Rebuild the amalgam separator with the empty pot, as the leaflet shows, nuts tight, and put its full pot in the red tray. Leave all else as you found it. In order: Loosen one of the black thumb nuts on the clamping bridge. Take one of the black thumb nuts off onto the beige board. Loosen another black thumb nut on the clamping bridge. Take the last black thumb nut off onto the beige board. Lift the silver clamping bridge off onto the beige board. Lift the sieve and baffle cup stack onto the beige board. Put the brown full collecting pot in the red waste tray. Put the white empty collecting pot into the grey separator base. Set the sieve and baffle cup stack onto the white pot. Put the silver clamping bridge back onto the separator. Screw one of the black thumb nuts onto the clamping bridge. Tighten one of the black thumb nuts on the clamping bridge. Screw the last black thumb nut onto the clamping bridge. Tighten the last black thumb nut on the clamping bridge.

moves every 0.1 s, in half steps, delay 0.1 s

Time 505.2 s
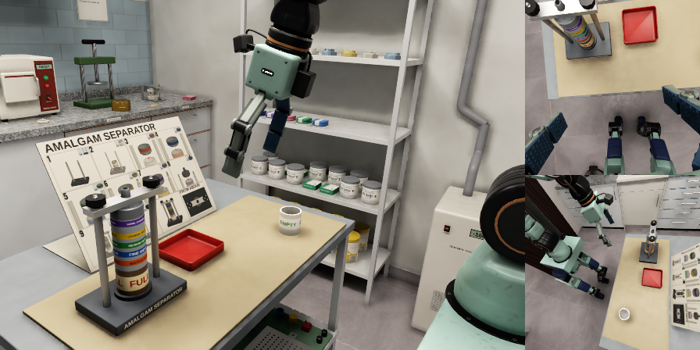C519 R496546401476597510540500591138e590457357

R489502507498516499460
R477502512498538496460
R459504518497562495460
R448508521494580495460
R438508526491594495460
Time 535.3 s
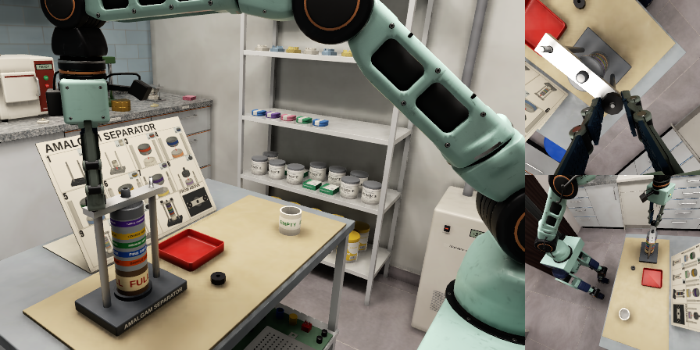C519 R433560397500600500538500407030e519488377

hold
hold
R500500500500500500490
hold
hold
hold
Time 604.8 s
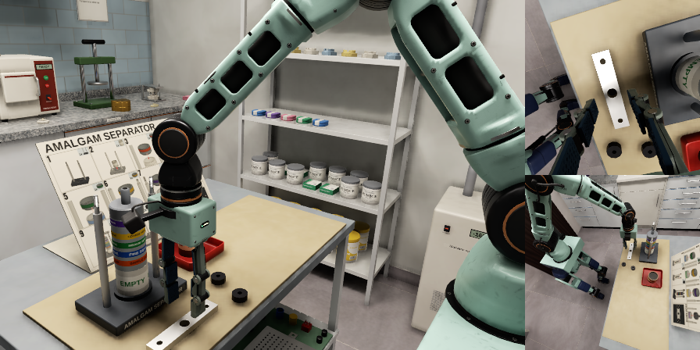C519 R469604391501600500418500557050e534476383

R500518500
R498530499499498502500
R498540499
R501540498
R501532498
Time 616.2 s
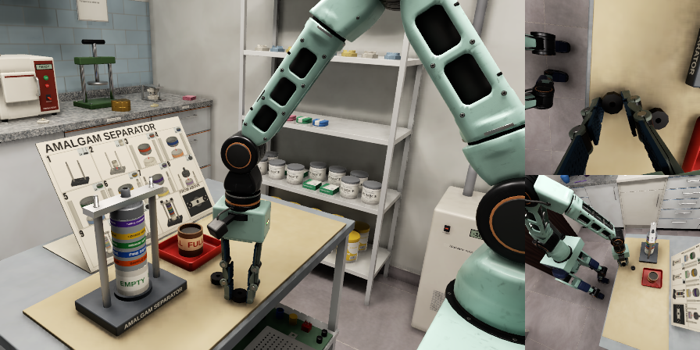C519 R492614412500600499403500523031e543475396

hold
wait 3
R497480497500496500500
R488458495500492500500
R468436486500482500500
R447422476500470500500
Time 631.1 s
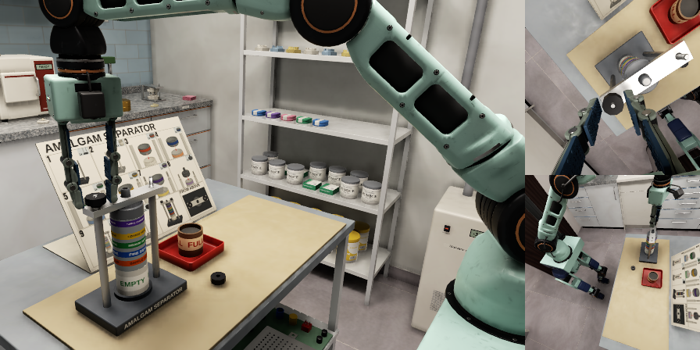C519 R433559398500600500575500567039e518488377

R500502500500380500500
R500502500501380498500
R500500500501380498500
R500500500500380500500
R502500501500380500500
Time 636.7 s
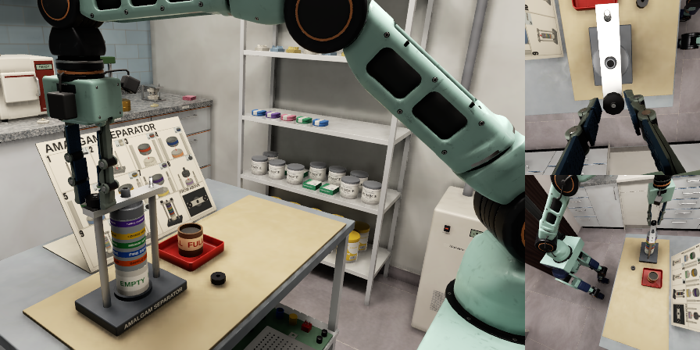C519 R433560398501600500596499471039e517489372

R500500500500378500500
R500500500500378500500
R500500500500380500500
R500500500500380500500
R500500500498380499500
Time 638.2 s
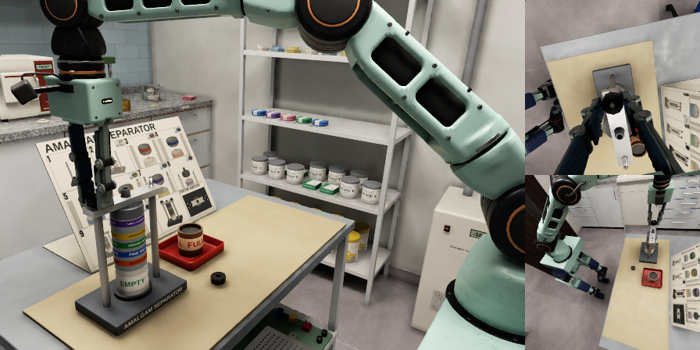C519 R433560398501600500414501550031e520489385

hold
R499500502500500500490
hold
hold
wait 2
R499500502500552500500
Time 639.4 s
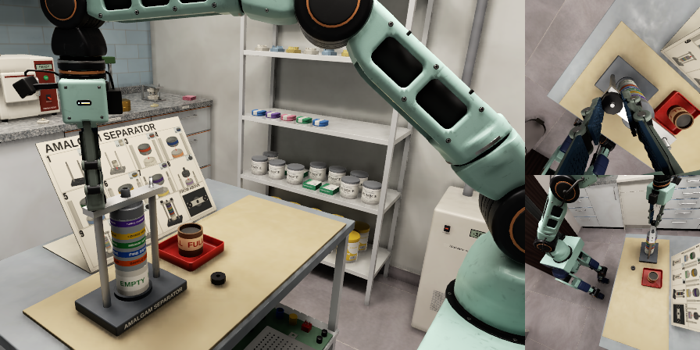C519 R433560397500600500476500597030e519488381

R499500502500624500500
R497500503500622500500
R497500503500622500500
R497500503500618500500
R497500503500598500500
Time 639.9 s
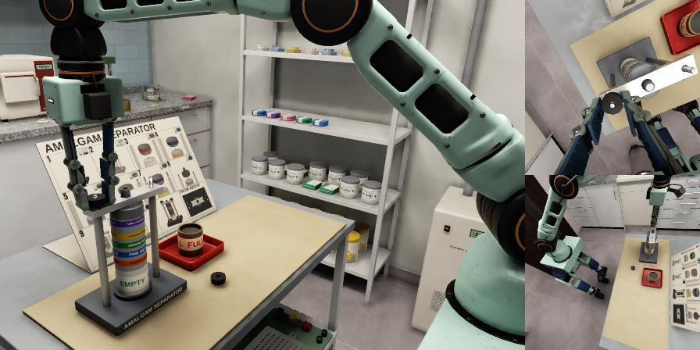C519 R433560397501600500577500563030e518488377

R497500503500578500500
R497500503502568501500
R497500503502566501500
R497500503500564500500
R497500503500564500500
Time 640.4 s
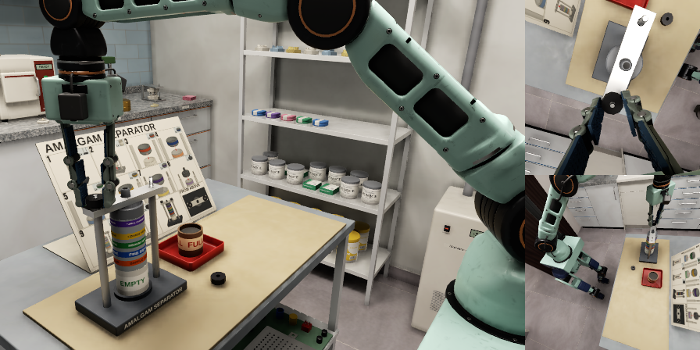C519 R433560397501600500600499494030e517488374

R497500503502564501500
R497500503503564500500
R497500503501564498500
R499500504500566500500
R499500504500566500500
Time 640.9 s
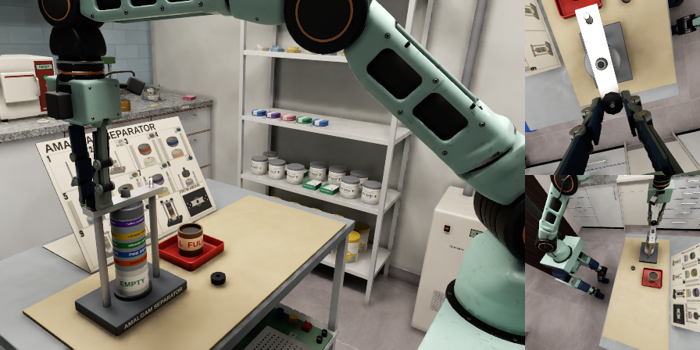C519 R433560397501600500580499439030e516489371

R499500504500564500500
R497500503500548500500
R500500500500478500500
hold
hold
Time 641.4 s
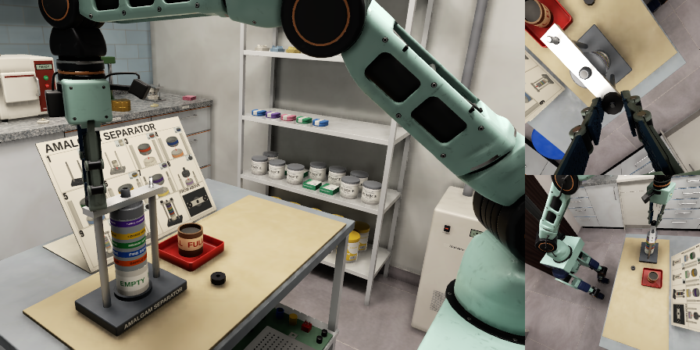C519 R433560397501600500556499417030e516489370

hold
hold
R499500502502522501500
R499500502502542501500
R500500500502534501500
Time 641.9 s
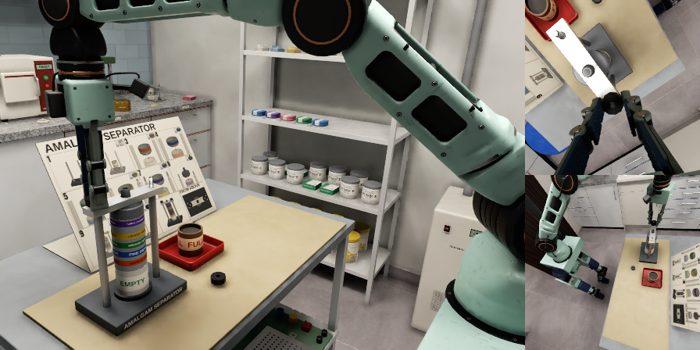C519 R433560397501600500554499416030e516489370

hold
hold
R499500502502524501500
R499500502502542501500
R497500500500532500500
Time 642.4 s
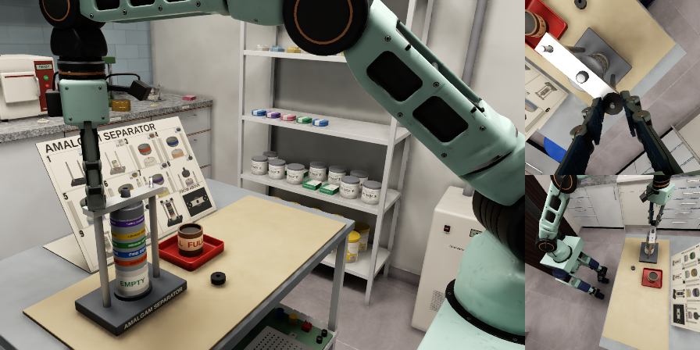C519 R433560397500600501535500406029e516489369

hold
R499500502500504500490
hold
hold
hold
R499500502500514500500
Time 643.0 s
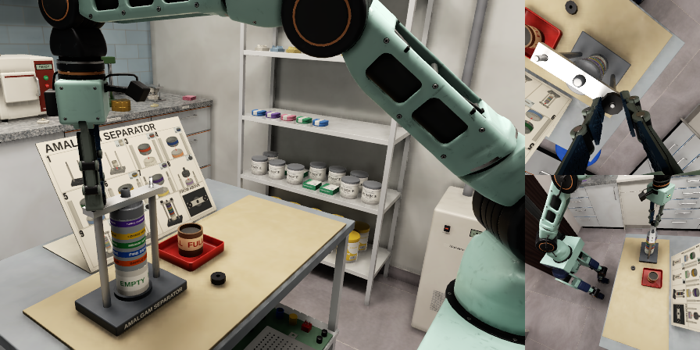C519 R433560397501600500526500403028e516489368

R499500502499524502500
R499500502499520502500
hold
hold
R499500502500504500516
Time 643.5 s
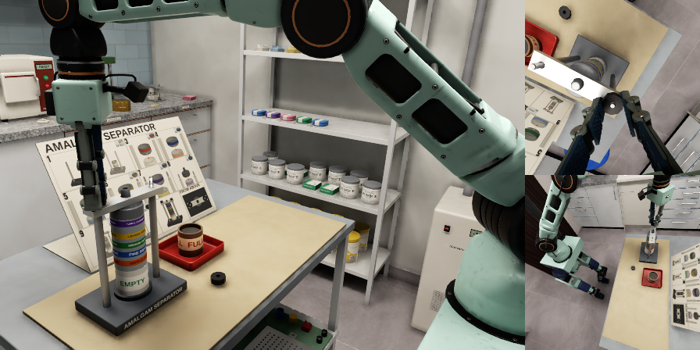C519 R433560397501600500516500401028e516489368

hold
hold
hold
R501498498
R501480498499498502500
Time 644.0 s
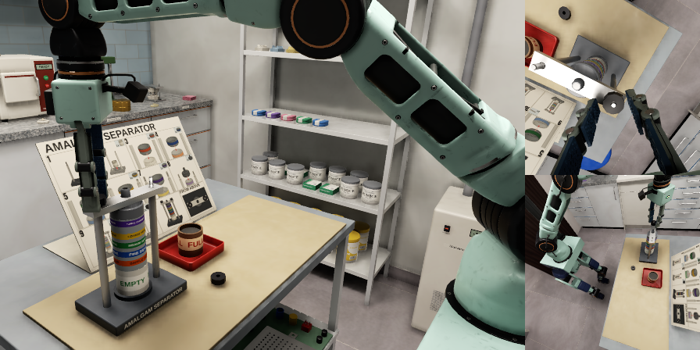C519 R433560398501600500514500401045e516490368

R507464498500494500503
R530464499502476501500
R555476500502454501500
R588486501500428500500
R607496507501410498500
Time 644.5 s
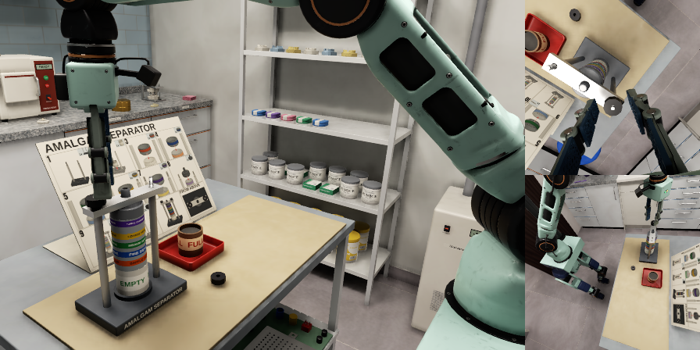C519 R439553397500600501532501405048e522482367

R612518516501398498500
R609540527501390498500
R595566539500388497500
R582584549501386496500
R561598555503386497500
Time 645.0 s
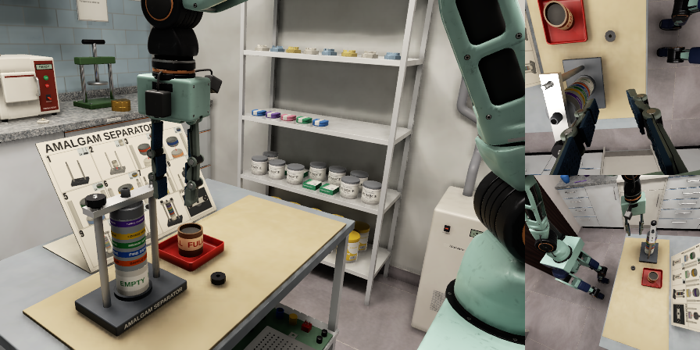C519 R467561403499600500596501471048e546466369

R543606558501386498500
R530610560501388498500
R522612561501390498500
R513600553501404498500
R506584545503418500500
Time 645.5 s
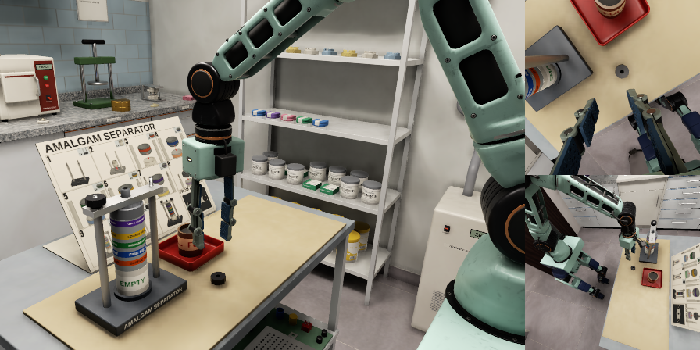C519 R479589418500600500573500568048e542470382

R504560532502440501500
R502538520502462501500
R501518508502480501500
R500504503
hold
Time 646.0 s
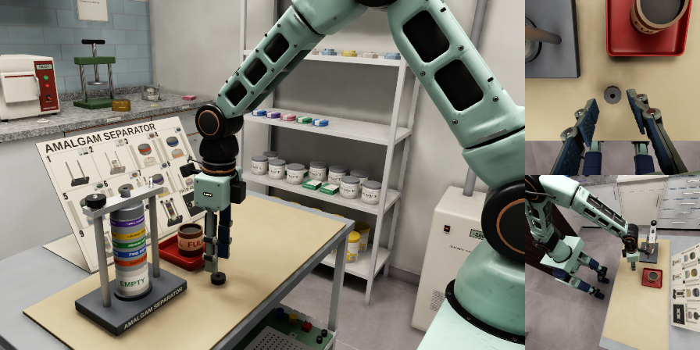C519 R480604426499600500532500595048e537476392

hold
R500512500
R501524498
R501536498
R503538500
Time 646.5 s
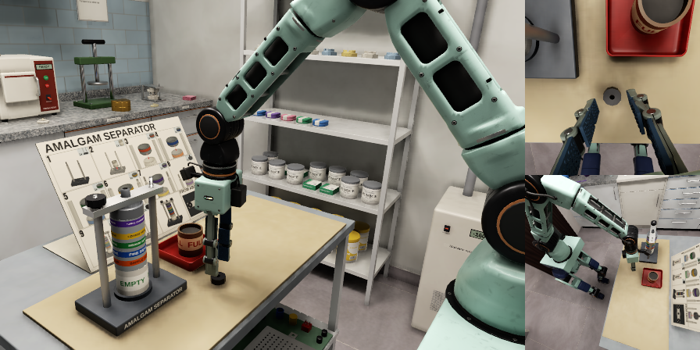C519 R480607426499600500531500595048e536477392

R502534501
R500524500
R500512500
hold
hold
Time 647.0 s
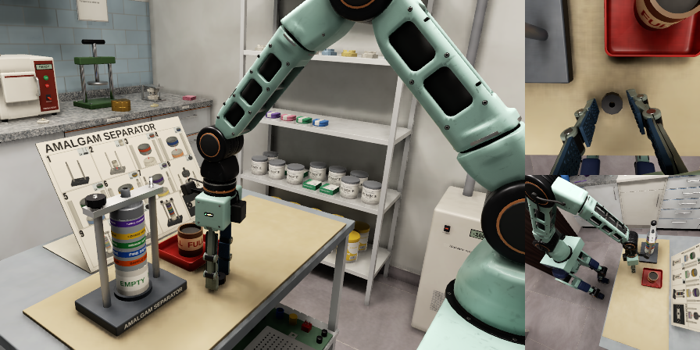C519 R480614425499600500532500595048e533481394

R500500500498500499475
hold
hold
hold
hold
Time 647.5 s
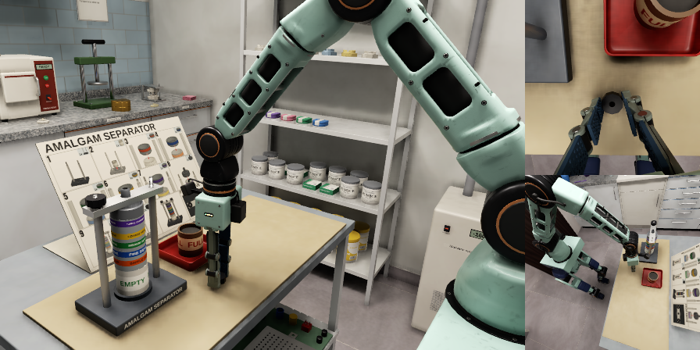C519 R480614426500600500532500595031e533481395

hold
hold
R500500500500500500490
hold
hold
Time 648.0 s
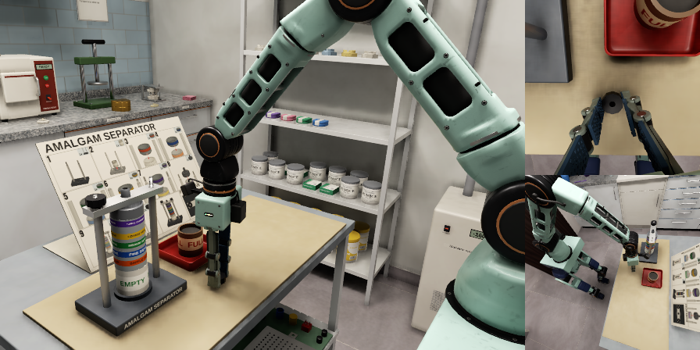C519 R480614426500600500532500595030e533481395

hold
hold
R498482499500494500500
R498460496500484500500
R496438492502460501500
R493422486500434500500
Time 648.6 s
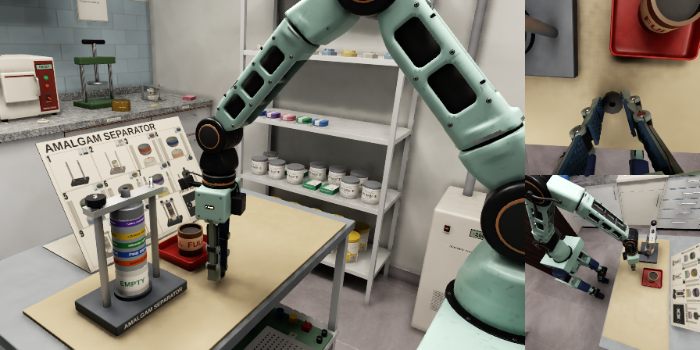C519 R480609425500600500523500597030e535479394

R490408484501414498500
R484400481501402498500
R479396482501396498500
R473396485498394499500
R466398487498392499500
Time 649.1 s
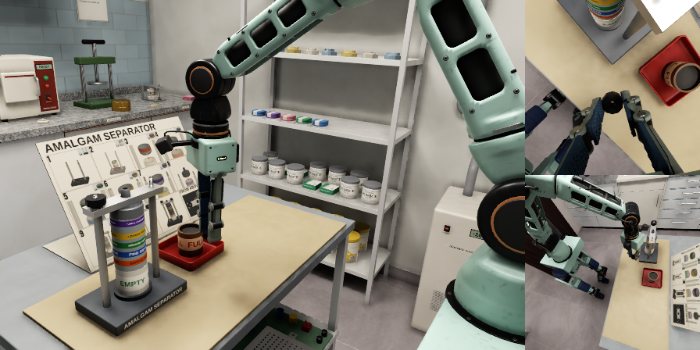C519 R476582421500600501441499581030e547471391

R458402491500394500500
R450408494501394498500
R442416498501396498500
R431426504500398500500
R428442507500404500500
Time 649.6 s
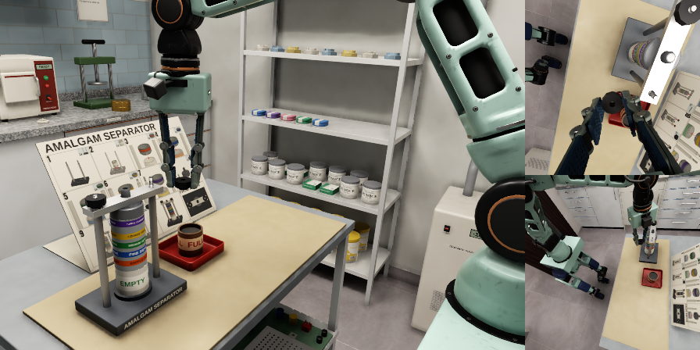C519 R463557419500600501400500496030e547471394

R434462510500420500500
R447484510500440500500
R465508507500462503500
R482524503500482503500
R494520500
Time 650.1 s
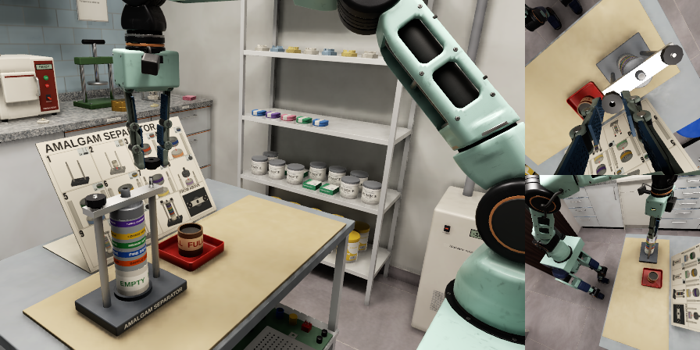C519 R450551421500600500418500442030e535482400

hold
R500500500500500500500
hold
hold
R498504499
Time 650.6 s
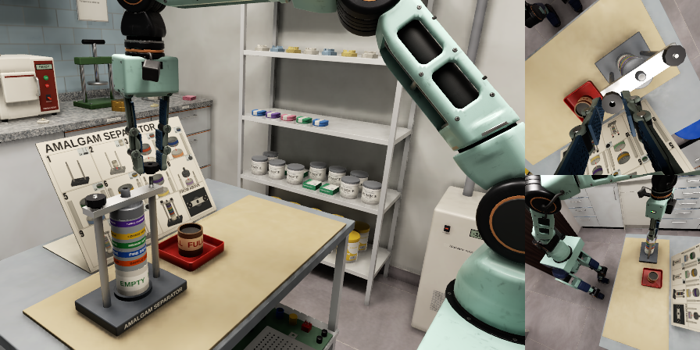C519 R450553421500600500419500441030e535482400

R498506499
R500508500
R500510500
R500510500
R500510500
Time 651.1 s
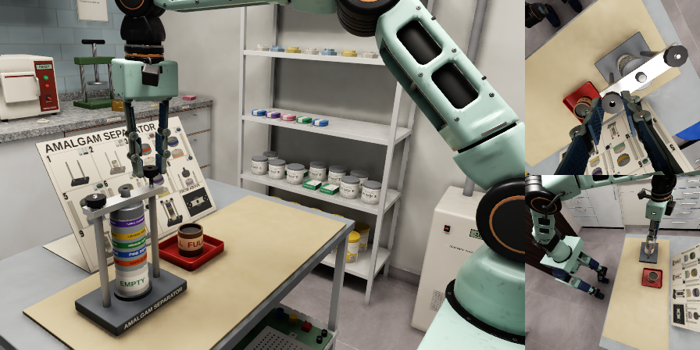C519 R449554421500600500419500441030e535482400

R500514500
R500518500
R500512500
R500510500
R500508500
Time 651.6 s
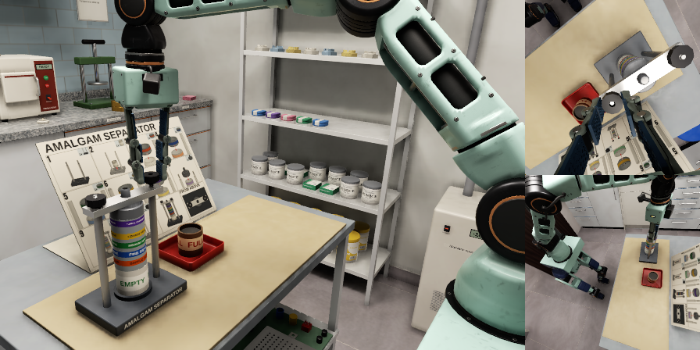C519 R449558421500600500419500441030e535483401

R500506500
R498504499
R498506499
R498508499
R498512499
R498500499
hold
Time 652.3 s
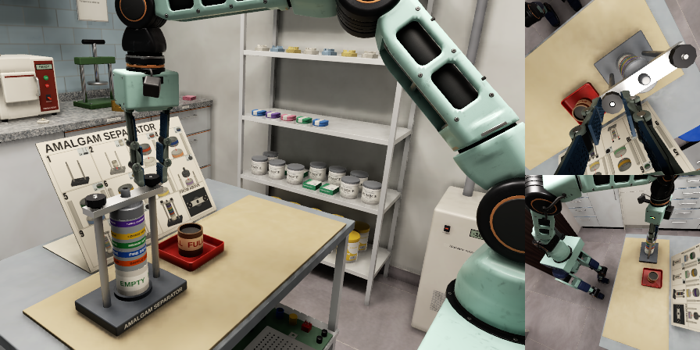C519 R450558421499600500419500441030e535483401

hold
hold
hold
hold
R498500499500550500500
R498502499498600499500
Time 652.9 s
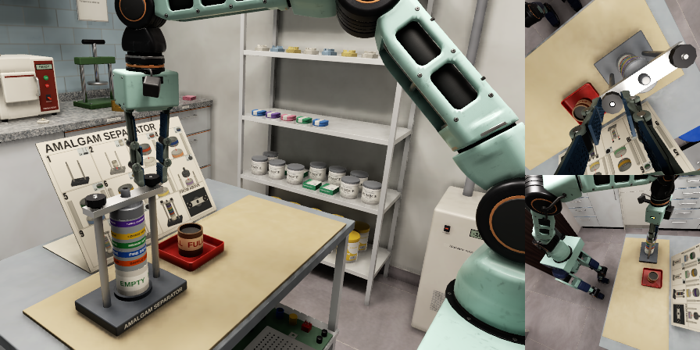C519 R450558421500600500417500445030e535483401

R498502499498618499500
R498502499500620500500
R498500499500620500500
R498500499500622500500
R498500499500622500500
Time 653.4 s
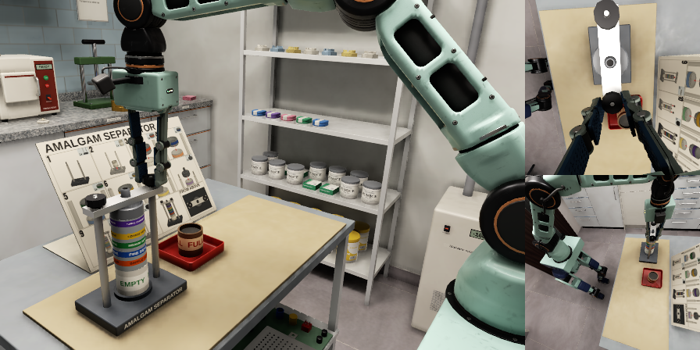C519 R450559421500600500413500549030e533481396

R498500499498622499500
R497500500498622499500
R497500500499620502500
R497500500499620502500
R497500500499622502500
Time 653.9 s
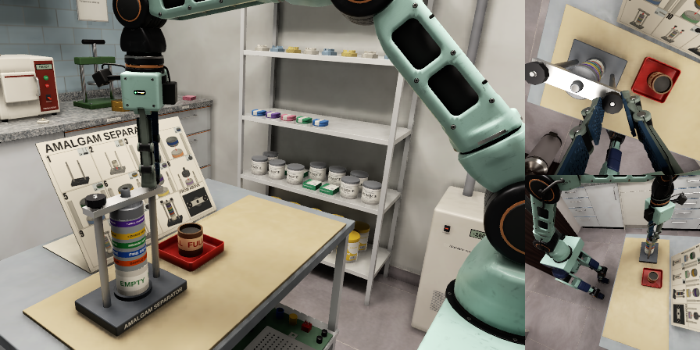C519 R450559421500600500506500600030e531480390

R497500500498622499500
R499500502497622500500
R499500502499622502500
R499500502499620502500
R499500502499620502500
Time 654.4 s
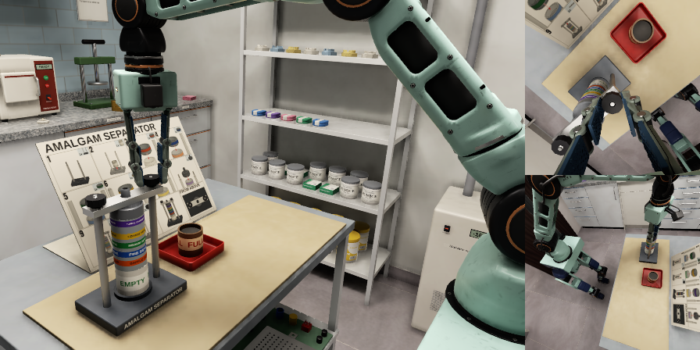C519 R450559421501600499593499537030e528480385

R499500502502620501500
R499500502502620501500
R499500502500620500500
R499500502500620500500
R499500502502620501500
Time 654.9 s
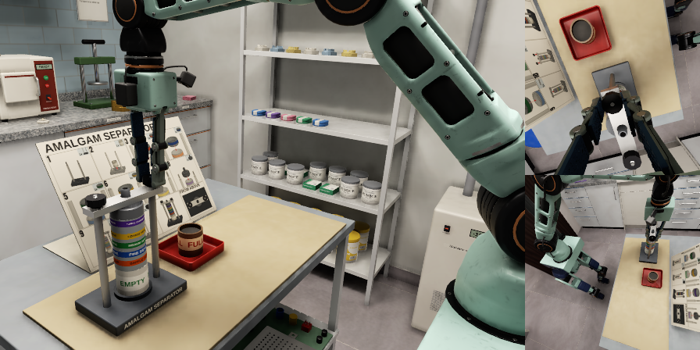C519 R449559421500600499574499433030e526481380

R500500503500622500500
R500500503500614500510
R499500502502572501509
hold
hold
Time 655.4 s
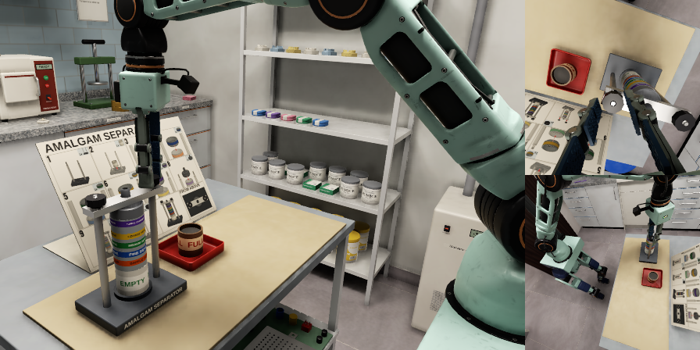C519 R449559421499600500495500400039e524482375

R503500500498492499500
R503500500500450500500
R500502500500404500500
R500500500501382498500
R500500500501380498500
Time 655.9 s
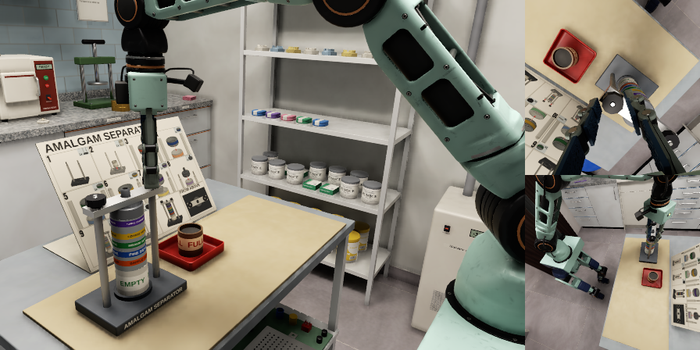C519 R449559421500600499541500409039e525481377

R500500500500380500500
R500500500500380500500
R500500500500380500500
R498500499500380500500
R500500500500380500500
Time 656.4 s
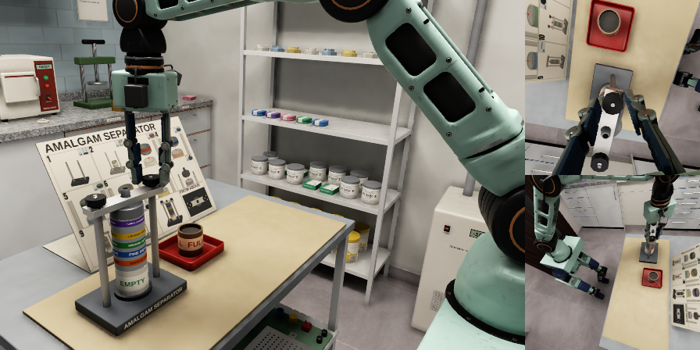C519 R449559421501600500600499498039e527481382

R500500500500380500500
R500500500500378500500
R500500500500380500500
R500500500500380500500
R500500500500380500500
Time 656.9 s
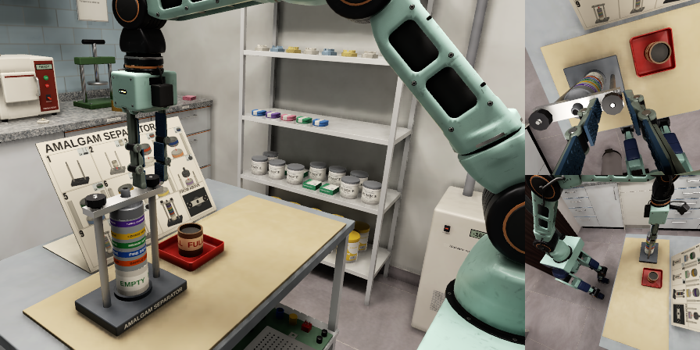C519 R449559421501600500546500589039e529480387

R500500500500378500500
R500500500500380500500
R500500500500380500500
R500500500502380501500
R500500500502380501500
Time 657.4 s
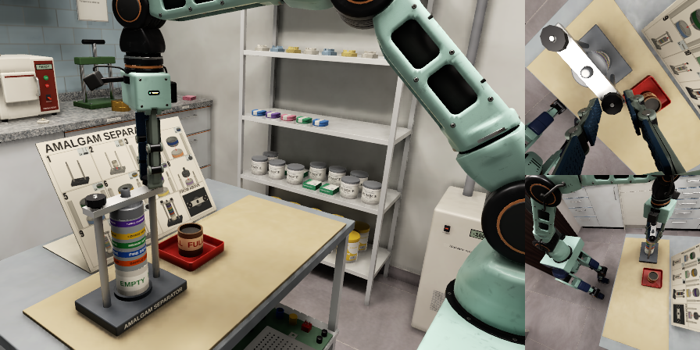C519 R449559421501600500440501580039e531481393

R501500498500378500500
R500502500500380500500
R500502500500380500500
R500500500500380500500
R498500499500388500488
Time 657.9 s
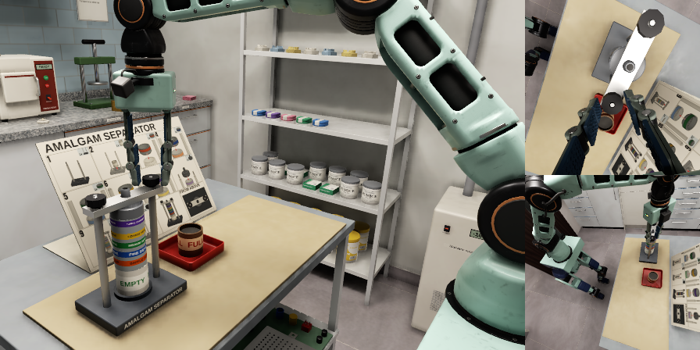C519 R450559421500600500402500479039e534482398

R500500500502430501500
R500500500500474500500
R500500500500496500500
hold
hold
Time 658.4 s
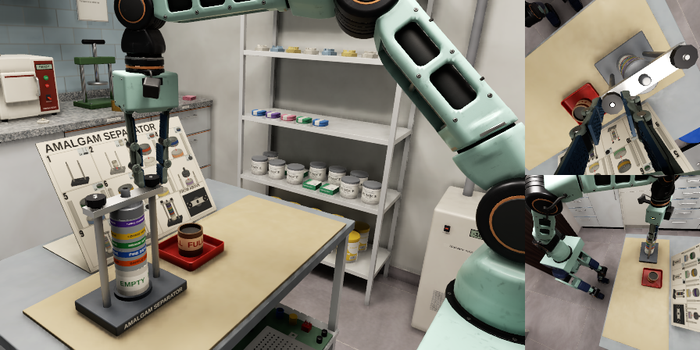C519 R450559421500600500420500441030e534483401

R498500499500500500495
hold
hold
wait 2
R498500499500550500500
R498500499500600500500
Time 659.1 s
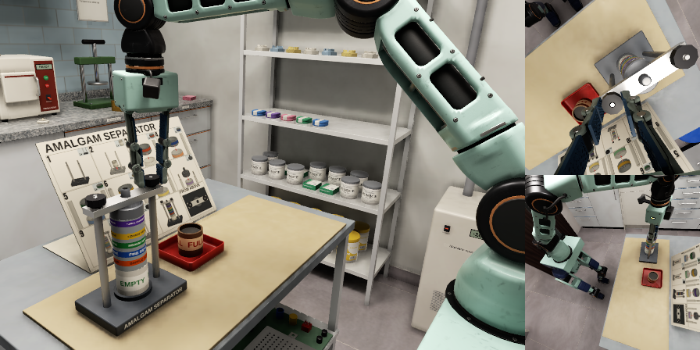C519 R450559421500600500420500441030e534483401

R498500499500620500500
R498500499500620500500
R498500499500620500500
R498500499500622500500
R498500499499622502500
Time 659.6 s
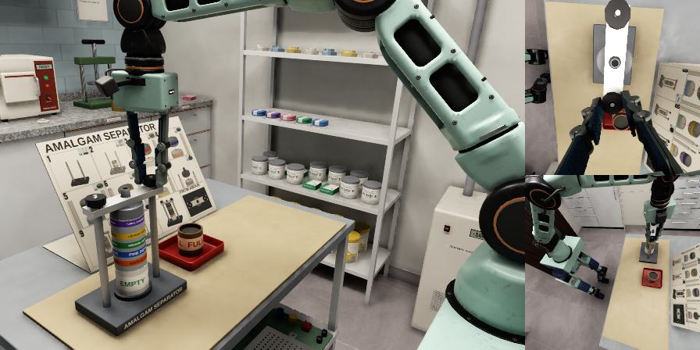C519 R450559421500600501408500538030e533481395

R498500499499622502500
R497500500498622499500
R497500500498620499500
R497500500500620500500
R499498502500622500500
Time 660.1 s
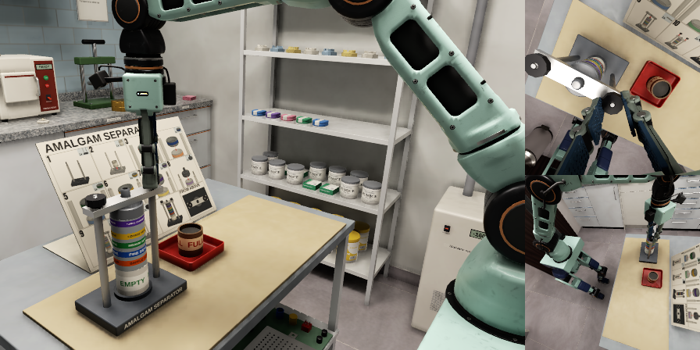C519 R450559421501600500495500600030e530481390

R499498502499620502500
R499498502502620501500
R499498502502620501500
R499498502500620500500
R499498502500622500500
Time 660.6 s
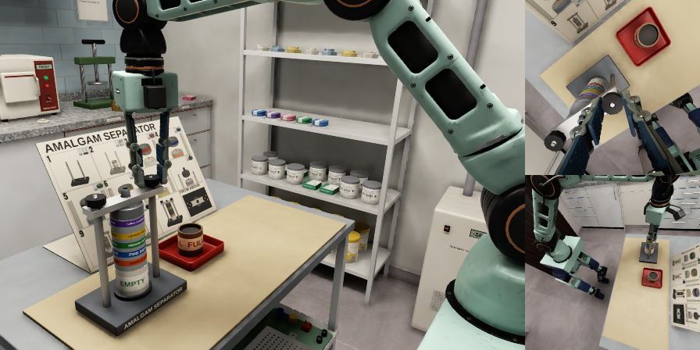C519 R450559421501600499588500548030e528480385

R499498502500620500500
R499498502500622500500
R499498502500622500500
R499498502500620500500
R499498502500620500500
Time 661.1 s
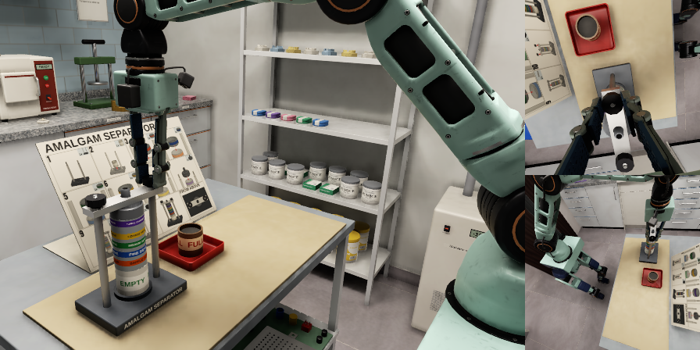C519 R450559421500600499581499441030e526481380

R499498502500622500500
R499498502500612500510
R499498502500572500509
hold
hold
